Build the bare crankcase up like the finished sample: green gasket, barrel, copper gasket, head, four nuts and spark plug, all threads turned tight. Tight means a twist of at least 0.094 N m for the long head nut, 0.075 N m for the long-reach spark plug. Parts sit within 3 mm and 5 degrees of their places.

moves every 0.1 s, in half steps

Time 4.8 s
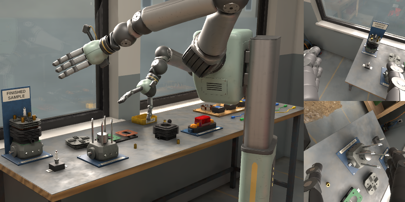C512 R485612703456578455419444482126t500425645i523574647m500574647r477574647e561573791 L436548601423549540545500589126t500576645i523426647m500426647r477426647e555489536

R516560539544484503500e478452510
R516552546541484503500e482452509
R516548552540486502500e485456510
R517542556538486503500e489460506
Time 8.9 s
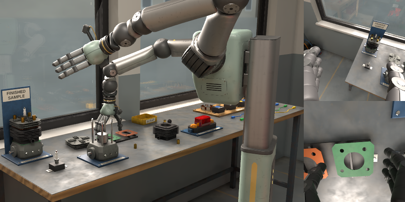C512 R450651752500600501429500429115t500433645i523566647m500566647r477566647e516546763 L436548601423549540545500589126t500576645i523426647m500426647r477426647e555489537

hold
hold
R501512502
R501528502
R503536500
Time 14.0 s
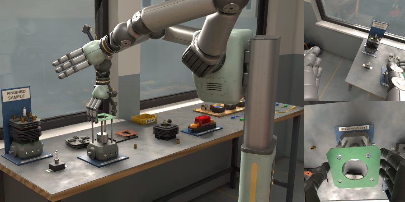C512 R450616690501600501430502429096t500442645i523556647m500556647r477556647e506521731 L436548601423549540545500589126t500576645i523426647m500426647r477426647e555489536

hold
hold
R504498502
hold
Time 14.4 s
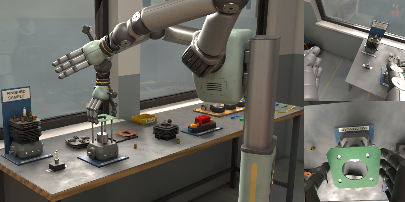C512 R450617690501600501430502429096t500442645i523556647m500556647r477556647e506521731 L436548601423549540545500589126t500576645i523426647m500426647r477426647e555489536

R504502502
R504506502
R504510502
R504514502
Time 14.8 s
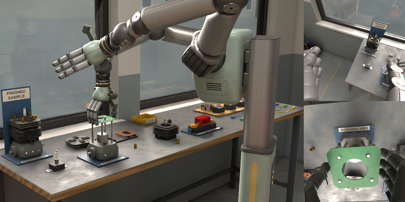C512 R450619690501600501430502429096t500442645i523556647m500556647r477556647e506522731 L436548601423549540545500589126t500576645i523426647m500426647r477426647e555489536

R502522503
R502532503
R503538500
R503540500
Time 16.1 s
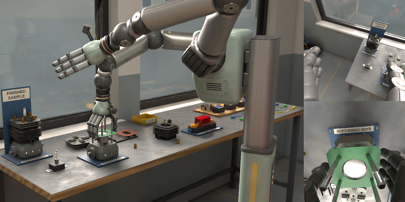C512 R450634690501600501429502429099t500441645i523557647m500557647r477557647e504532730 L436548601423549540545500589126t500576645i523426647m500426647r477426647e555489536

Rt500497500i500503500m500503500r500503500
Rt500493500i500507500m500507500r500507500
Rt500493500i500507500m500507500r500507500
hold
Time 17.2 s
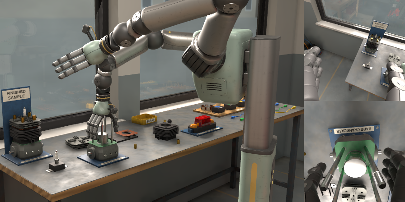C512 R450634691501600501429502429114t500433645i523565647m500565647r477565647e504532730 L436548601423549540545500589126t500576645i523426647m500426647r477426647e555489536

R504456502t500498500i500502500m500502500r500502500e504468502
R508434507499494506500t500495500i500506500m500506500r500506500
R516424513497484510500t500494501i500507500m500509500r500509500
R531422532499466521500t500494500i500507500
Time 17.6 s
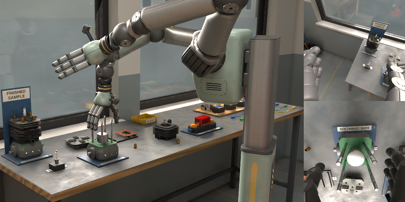C512 R451622692497600500433498426125t500429645i523570647m500571647r477571647e507523736 L436548601423549540545500589126t500576645i523426647m500426647r477426647e555489536

R544430549501448530500t500496500m500503500r500503500
R557446559506440536500i500501500e567438610
R561468561510438535500
R562484558518438532500
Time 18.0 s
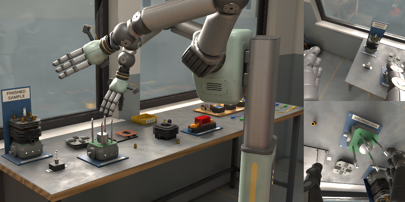C512 R461610703472596498472490405126t500425645i523574647m500574647r477574647e521510759 L436548601423549540545500589126t500576645i523426647m500426647r477426647e555489536

R559492558524438527500
R557498559530436522500
R555502559534438517500e552482546
R555506559536436507500
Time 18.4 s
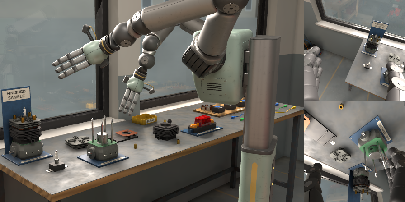C512 R472609716456590500519509402126t500424645i523574647m500574647r477574647e533506773 L436548601423549540545500589126t500576645i523426647m500426647r477426647e555489536

R553508557537438498500
R551512557539438494500
R549512555539436494500e540514537
R548514554539436492500e540534547
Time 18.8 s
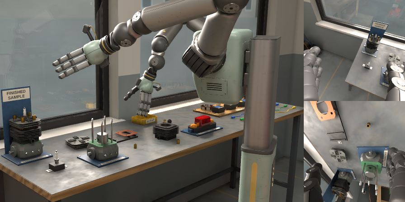C512 R483612729457590505561533428126t500424645i523574647m500574647r477574647e543506781 L436548601423549540545500589126t500576645i523426647m500426647r477426647e555489536

R549516555539436492500e543542548
R549518555539436492500e545540543
R549520555538434490500e551542541
R548522554537436486500e552540540
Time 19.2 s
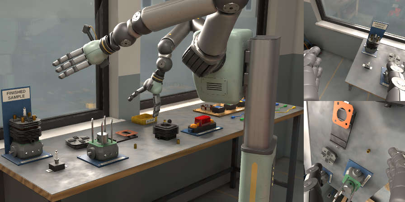C512 R493616741459591510587542476126t500424645i523574647m500574647r477574647e553515791 L436548601423549540545500589126t500576645i523426647m500426647r477426647e555489536

R548524554535436483500e554542536
R549526555530436476500e554534529
R548526557525438470500
R548530557515438465500e549526520
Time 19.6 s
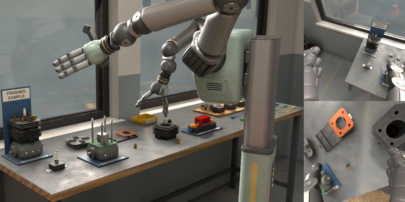C512 R504622754469594513592526528126t500424645i523574647m500574647r477574647e565522797 L436548601423549540545500589126t500576645i523426647m500426647r477426647e555489536

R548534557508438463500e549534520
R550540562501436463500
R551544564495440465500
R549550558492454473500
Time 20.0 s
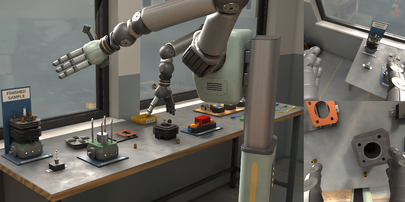C512 R515631767492600505574503567126t500424645i523574647m500574647r477574647e576528801 L436548601423549540545500589126t500576645i523426647m500426647r477426647e555489536

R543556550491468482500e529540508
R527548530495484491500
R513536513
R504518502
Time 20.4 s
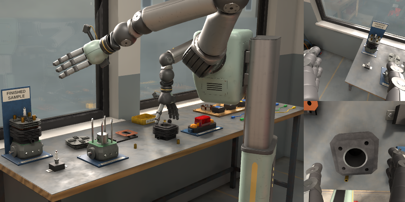C512 R521641774500600500563500578126t500424645i523574647m500574647r477574647e580535802 L436548602423549540545500589126t500576645i523426647m500426647r477426647e555489536

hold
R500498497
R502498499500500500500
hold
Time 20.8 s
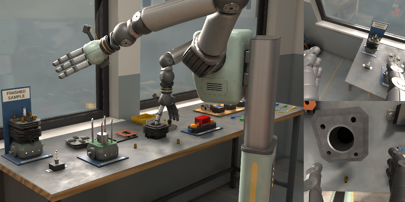C512 R522642774500600500563500578126t500424645i523574647m500574647r477574647e580535802 L436548601423549540545500589126t500576645i523426647m500426647r477426647e555489536

hold
R481492502
R459484507
R439480513
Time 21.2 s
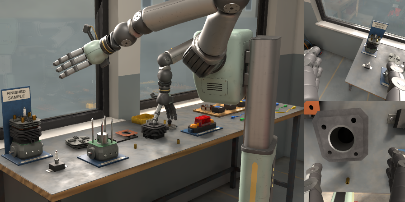C512 R517641775500600500563500578126t500424645i523574647m500574647r477574647e576534802 L436548601423549539545500589126t500576645i523426647m500426647r477426647e555489536

R433484515500502500500
R452502510
R477520503
R496518501
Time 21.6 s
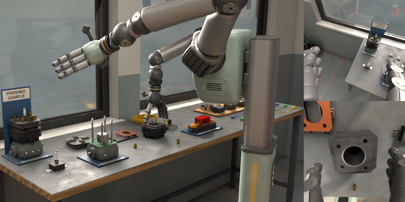C512 R507641778501600500564500577126t500424645i523574647m500574647r477574647e568534800 L436548601423549540545500589126t500576645i523426647m500426647r477426647e555489536

hold
hold
hold
hold
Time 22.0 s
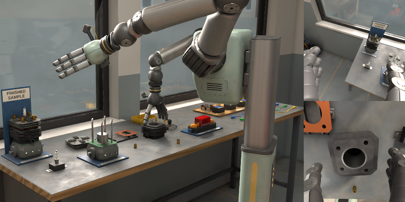C512 R507642778500600500564500577126t500424645i523574647m500574647r477574647e567534800 L436548601423549540545500589126t500576645i523426647m500426647r477426647e555489536

hold
hold
R500498497
hold
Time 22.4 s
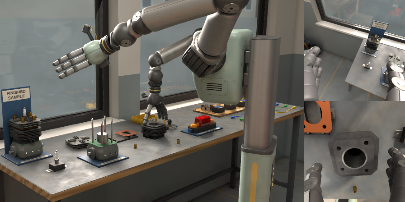C512 R507642778500600500564500577126t500424645i523574647m500574647r477574647e567534800 L436548601423549540545500589126t500576645i523426647m500426647r477426647e555489536

hold
hold
R500514500
R496530501
R496542501
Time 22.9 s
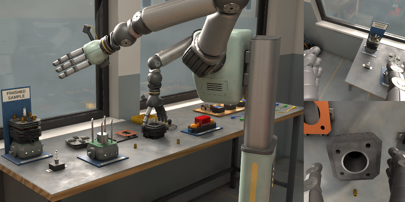C512 R506646778500600500564500577126t500424645i523574647m500574647r477574647e566536799 L436548601423549540545500589126t500576645i523426647m500426647r477426647e555489536

R500544500t500502500i500499500m500498500r500498500
R502534499t500503501
R502520499t500509503i500496501m500496501r500496501
Rt500501500i500501500m500501500r500501500
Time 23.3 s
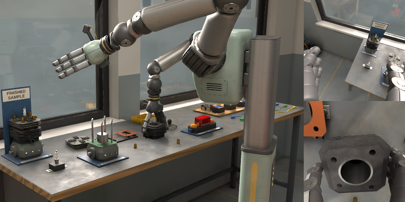C512 R506653778500600500564500577125t500429647i523571647m500571647r477571647e563539799 L436548601423549540545500589126t500576645i523426647m500426647r477426647e555489536

Rt500505502i500497501m500497501r500497501
R502498499t500497498i500500499m500500499r500500499
Rt500501498i500496499m500496499r500496499
Rt500504498i500494499m500494499r500494499
Rt500508499i500491500m500492500r500492500
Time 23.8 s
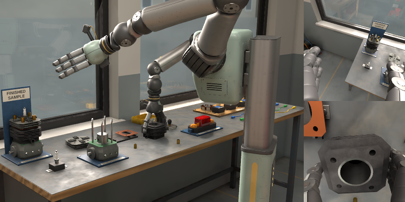C512 R506653778500600500564500577119t500431645i523568647m500567647r477567647e564540799 L436548601423549540545500589126t500576645i523426647m500426647r477426647e555489536

Rt500510500i500490500m500490500r500490500
Rt500509500i500498500m500501500r500501500
Rt500506501i500498500m500498500r500498500
Rt500511503i500492502m500492502r500492502
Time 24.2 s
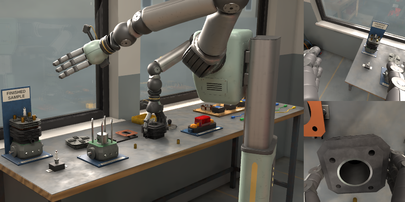C512 R506653778500600500564500577110t500437645i523564646m500565646r477565646e564540799 L436548601423549540545500589126t500576645i523426647m500426647r477426647e555489536

Rt500521504i500485503m500484503r500484503
Rt500526503i500482503m500482503r500482503
Rt500527502i500481502m500481502r500481502
Rt500528500
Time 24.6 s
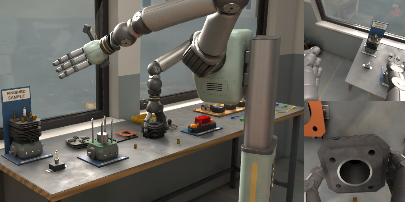C512 R506653778500600500564500577106t500438646i523562647m500562647r477562647e564540799 L436548601423549540545500589126t500576645i523426647m500426647r477426647e555489536

Rm500482501
Rt500528501
R500488497
R500472497
R497448490501496502500
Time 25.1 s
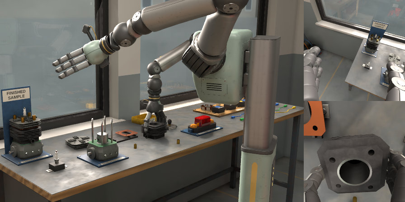C512 R506652778501600500564500577106t500438646i523562647m500562647r477562647e564539799 L436548602423550539545500589126t500576645i523426647m500426647r477426647e555489536

R494424477501488502500
R489408460500476500500
R484408448500466500500
R481414438500460500500
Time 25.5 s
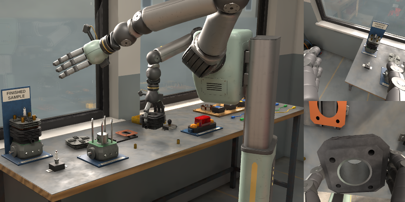C512 R504636771500600500550500586106t500438646i523562647m500562647r477562647e564532799 L436547601423549539545500589126t500576645i523426647m500426647r477426647e555489536

R482422433502454499500
R479424429502450499500
R479428429500448500500e455452472
R479428429500446500500e454436465
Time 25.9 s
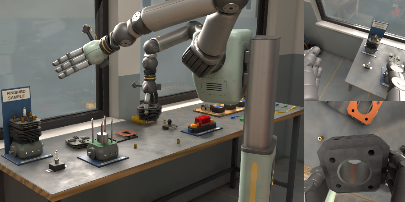C512 R499621757500600500516500599106t500438646i523562647m500562647r477562647e556523794 L436548601423550539545500589126t500576645i523426647m500426647r477426647e555489536

R479430429500446500500e455434459
R481432428500448500500e458446460
R480432427500450500500e459450458
R481432428500454500500e463434448
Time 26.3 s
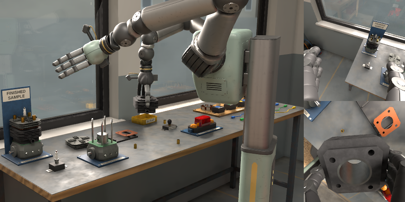C512 R494608741500600500477500597106t500438646i523562647m500562647r477562647e547511786 L436548601423549539545500589126t500576645i523426647m500426647r477426647e555489536

R481432428500456500500e466436445
R479432429500462500500e469448448
R482436435500470500500e473458453
R486444447500480500500e480466459
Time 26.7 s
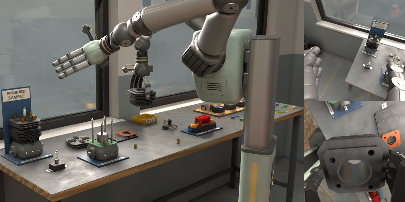C512 R489595726500600501450499587106t500438646i523562647m500562647r477562647e540499775 L436548601423549539545500589126t500576645i523426647m500426647r477426647e555489536

R491456463e488478472
R495470478e492488483
Re497494493
hold
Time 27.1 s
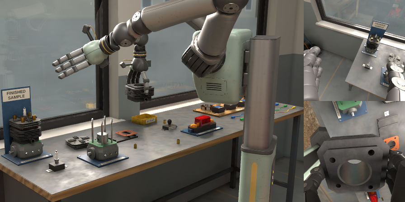C512 R488590721500600501447500585106t500438646i523562647m500562647r477562647e538496770 L436548601423549540545500589126t500576645i523426647m500426647r477426647e555489536

hold
hold
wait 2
R506492501
hold
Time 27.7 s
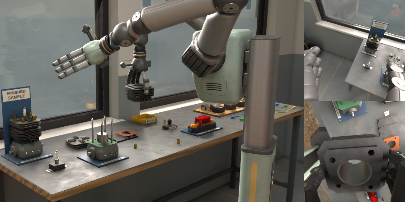C512 R488590721500600500447500585106t500438646i523562647m500562647r477562647e538496771 L436548601423549540545500589126t500576645i523426647m500426647r477426647e555489536

hold
hold
B503501505
B512504519
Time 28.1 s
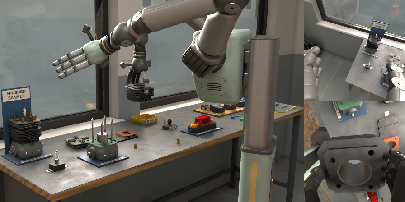C512 R487590720500600500446500584106t500438646i523562647m500562647r477562647e537496771 L436547600422549539544500590126t500576645i523426647m500426647r477426647e555489536

B524508537
B534511550
B537512555
R495494494 B535512552
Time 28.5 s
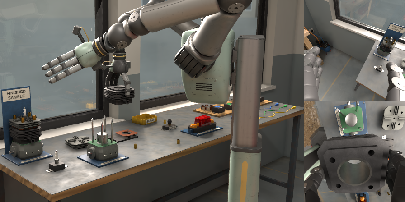C512 R461591706500600500434500575106t500438646i523562647m500562647r477562647e509496764 L429548579418550527530500595126t500576645i523426647m500426647r477426647e557489534

B528509543
B515505524
hold
hold
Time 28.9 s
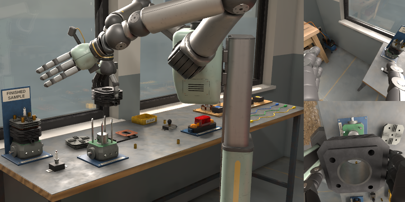C512 R454590698500600501430500571106t500438646i523562647m500562647r477562647e492496758 L429548569416549522525499597126t500576645i523426647m500426647r477426647e562489533

hold
hold
hold
hold
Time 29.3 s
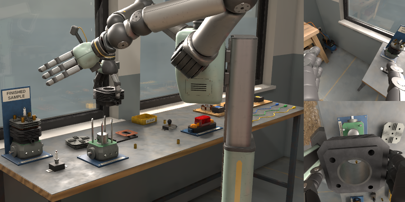C512 R454591698500600500430500571106t500438646i523562647m500562647r477562647e492496758 L429548570416550522525500597126t500576645i523426647m500426647r477426647e560489533

hold
hold
hold
hold
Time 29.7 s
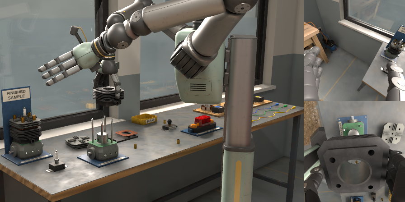C512 R454590698500600500430500571106t500438646i523562647m500562647r477562647e492496758 L430548570416549522525500597126t500576645i523426647m500426647r477426647e561489533

R502506499e498498494
R503520498e497494490
R506532498t500528501m500482502r500483501e493504491
R507534499e489516499
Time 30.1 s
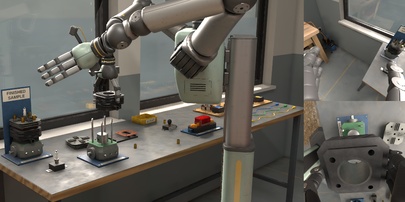C512 R454597698500600501430500571106t500438646i523562647m500562647r477562647e491496757 L429548570416550522525500597126t500576645i523426647m500426647r477426647e560489533

R508530501e487518500
R506520501e490512497
R503506498e495506497
Re499502498
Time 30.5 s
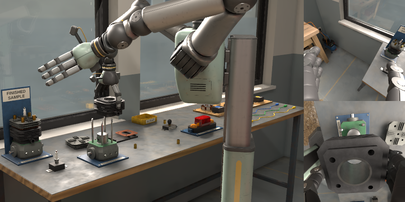C512 R455602698500600500430500571106t500438646i523562647m500562647r477562647e489500757 L429548570416549522525500597126t500576645i523426647m500426647r477426647e561489533

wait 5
R503490498
hold
hold
hold
R491496489
